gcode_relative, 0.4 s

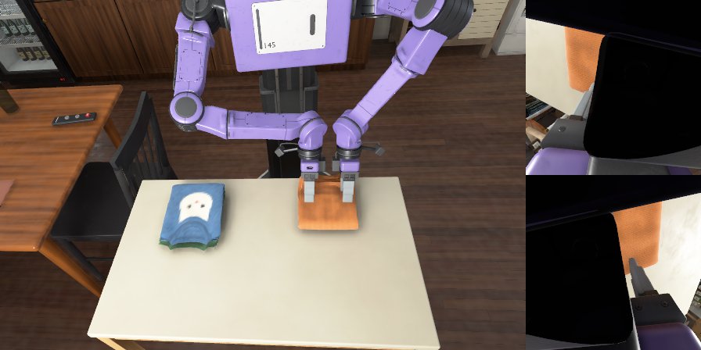R 419 25 39, 38 -4 -92, 92 -9 38, 55. L 429 136 39, 38 -3 -92, -92 9 -38, 55. Base. Camera 1061 -52 894, -65 -6 -76, 2 100 -9

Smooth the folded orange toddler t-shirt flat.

T1 G91 G1 X-5.6 Y0.4 Z-0.8
T2 G91 G1 X-4.7 Y0.6 Z-1.1 A0.0 B0.0 C0.0 S55.0
